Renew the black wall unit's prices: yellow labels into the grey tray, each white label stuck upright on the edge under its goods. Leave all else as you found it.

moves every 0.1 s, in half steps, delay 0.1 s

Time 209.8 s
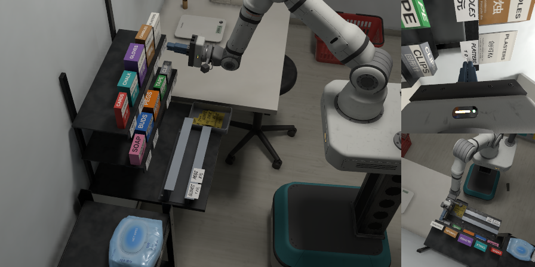C549 R467784600402493519507400499000e556703576

R489496504498500489500
hold
hold
R498498502
R504498501
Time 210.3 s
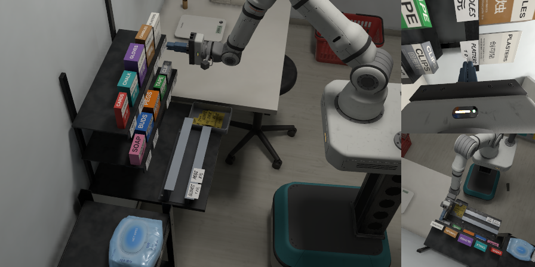C549 R467784600402500519500400500000e559699575

R506498499
hold
hold
R493498503500500500516
R485496503500500500532
R483496504
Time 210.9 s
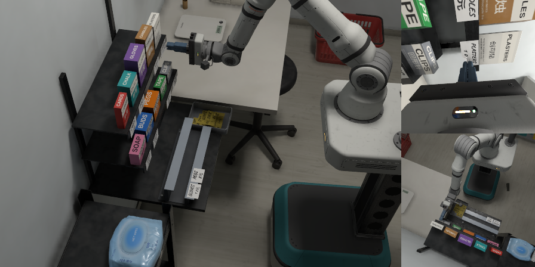C549 R467784600402500519500400500000e559699575

hold
hold
hold
R496494501
R494496499
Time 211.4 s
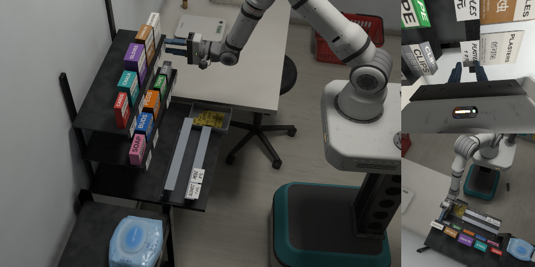C549 R466784600402500519500400500031e559700575

R493502496500500502500
R492508488
R488510471
R486508454
R483504445
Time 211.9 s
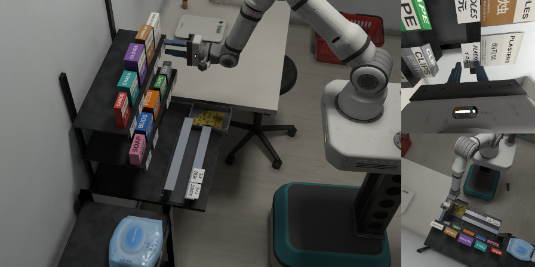C549 R465785598402499520501400500032e557701573

R487500448
R504500462
R523502478
R524500493
hold
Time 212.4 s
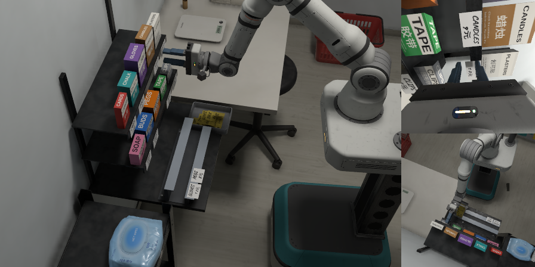C549 R466785588402499519501400500032e556700567

hold
R500500500
R506500499500500500497
R525506487499500494500
R547514472499500487500
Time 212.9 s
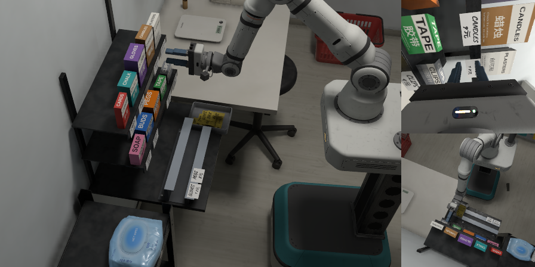C549 R467785588402499519501400500032e557699567

R562528450497500485500
R562542434497500487500
R556554424497500487500
R548558421497500487500
R545556418498500489497
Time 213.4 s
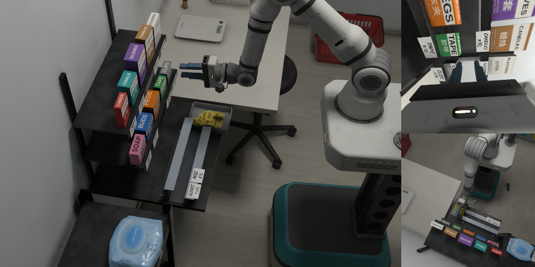C549 R481794574402511519489401502029e557696560

R541558417498500491500
R539560416498500491500
R537560418498500491500
R535560418500500492500
R533562417500500492500
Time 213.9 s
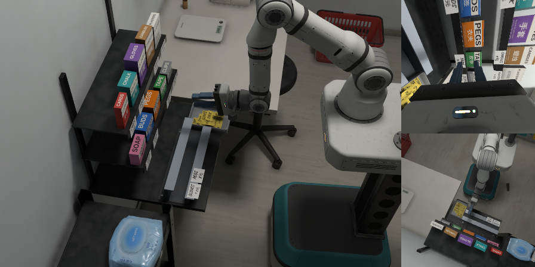C549 R492809553404520519480402504026e548705543

R533562417498500491500
R533562417498500491500
R533564417498500491500
R532566419497500493500
R530566419499500494500
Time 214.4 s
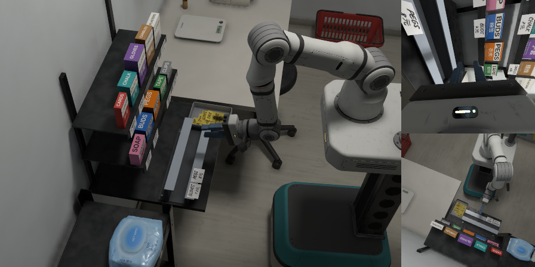C549 R501826531406528518473404505026e545718518

R529568423500500492500
R524572429498500491500
R516574444
R505562468
R494544490
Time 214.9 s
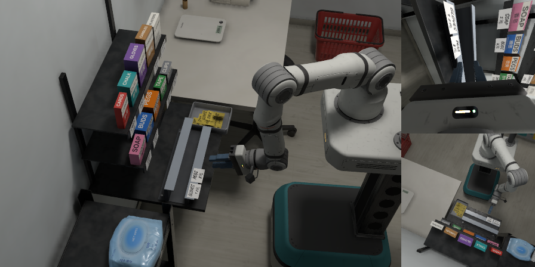C549 R508844513407533518468406506026e548734494

R491526502
R495516503
R498508500
R500504500500500498500
R500502502
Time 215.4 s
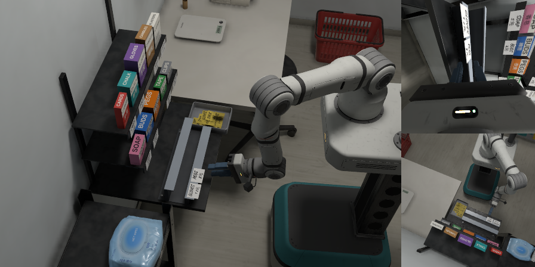C549 R506851511407533518468406506026e547741493

hold
hold
hold
R485502503511500498500
R470506506519500496500
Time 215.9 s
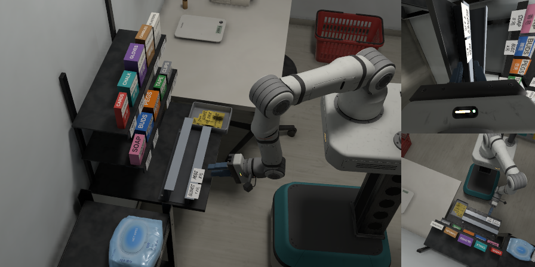C549 R506852512408534519467406506026e547741493

R468508507519500496500
R474504507515500497500
R485502503
hold
hold
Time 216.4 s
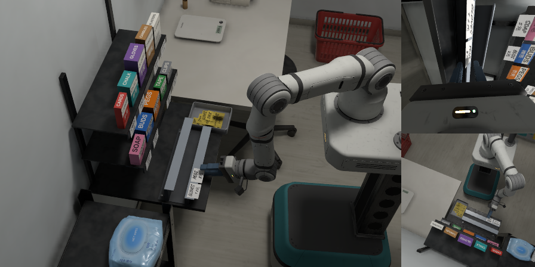C549 R500853513409533523464407494026e545741496

R500498498500500500474
hold
hold
hold
hold
hold
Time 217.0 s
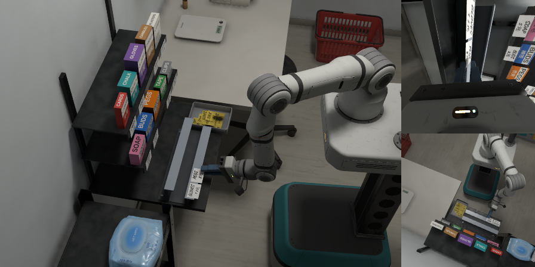C549 R500853513409533523464407494007e545741495

hold
R500498502
R500496502
R500492502
R500490500
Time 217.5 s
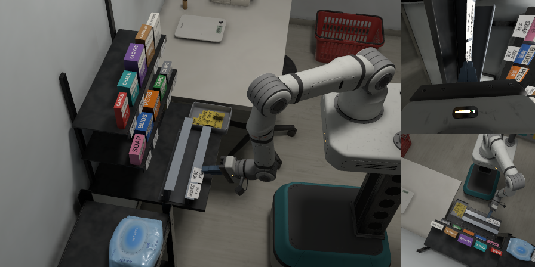C549 R500853513409534523464407494000e545741495

R500494500
hold
hold
R500492498498500502500
R498482498495500503500
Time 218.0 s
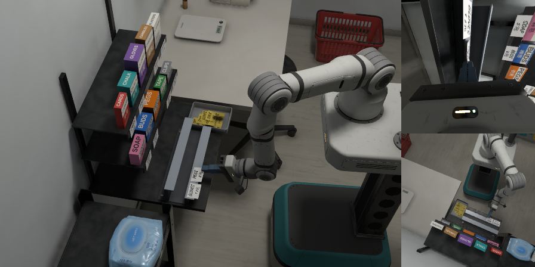C549 R500851513409533523464407494000e546740496

R497464503492498510500
R493446515489500520500
R484428535486500528500
R473418556483500531500
R465418574483500531500
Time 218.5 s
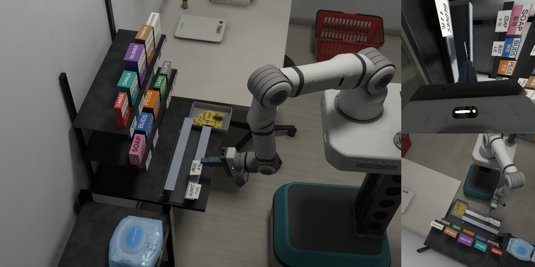C549 R498840516405523520477403501000e545735500

R461426584485502530500
R456432589488502526500
R453436590490500526500
R446442586492500527500
R440450579492500527500
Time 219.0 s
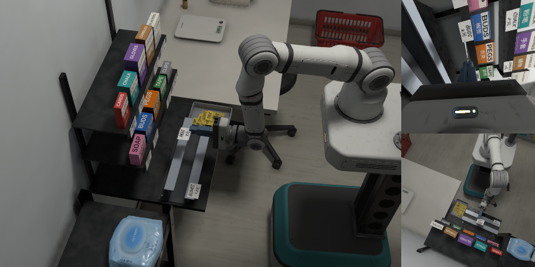C549 R487821537402501519502401514000e538728525

R440464558496500526500
R447480537499500522500
R459496518501500513500
R472504506
R487514503502500500500
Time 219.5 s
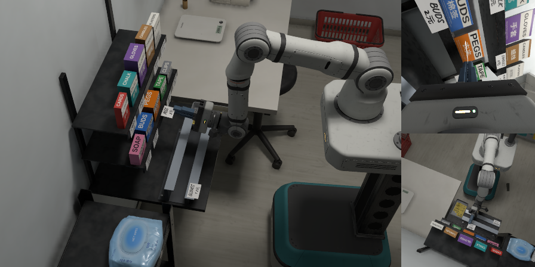C549 R473814550403482519521404517000e536732540

R494522501504500499500
R496528501513502497500
R498530502522504495500
R496530501526504495500
R491528502524504495500
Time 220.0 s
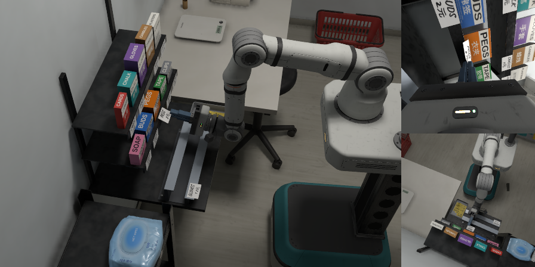C549 R471819551403482519520402508000e534738541

R485520503514502493500
R483510502504500491500
R483502502499500487500
R485500503496500483500
R487498503496500481500
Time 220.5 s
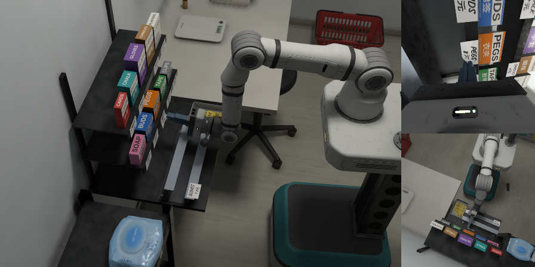C549 R467824551403487519513401497000e534739541

R485496503496500483500
R485498503498500489500
hold
R485498503
hold
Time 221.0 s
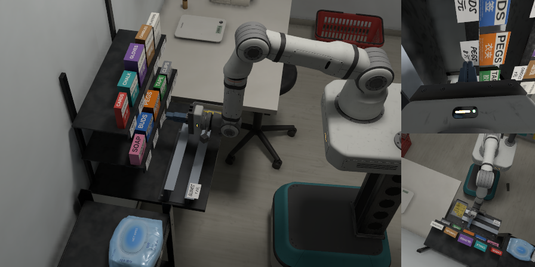C549 R467824551402500519500400500000e535732541

R487498503
R496498501
R504498501
R504498499
R506498499
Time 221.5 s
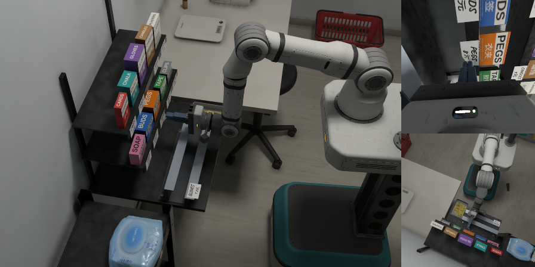C549 R467824551402499519501400500000e535732541

hold
hold
R491498502500500500516
R481498504500500500532
R478498505
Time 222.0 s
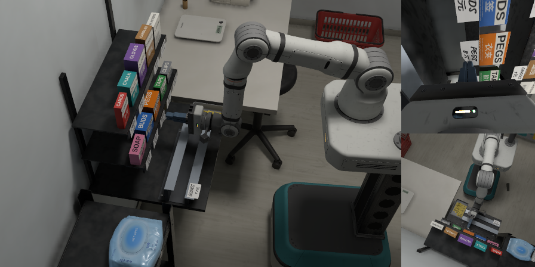C549 R467824551402500519500400500002e535732541

hold
hold
hold
hold
R490490500
R488496497
